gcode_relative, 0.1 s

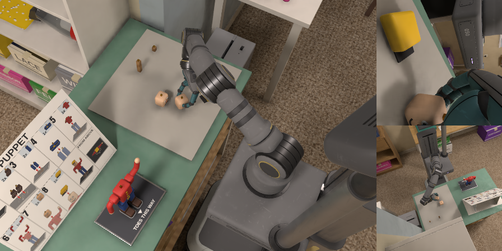R 428 -137 43, 29 49 -82, -86 51 0, 34, tips 13 17 104, 18 63 105, 3 63 105. Base. Camera 124 475 1198, 18 -41 -89, -88 -47 3

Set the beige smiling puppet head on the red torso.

G91 G1 X0.0 Y0.1 Z1.3 A0.0 B0.0 C0.0 S17.2
M100 (thumb) 0.4 3.0 -2.3
M100 (index) 0.2 -2.8 -1.4
M100 (middle) 0.0 -1.7 -1.1
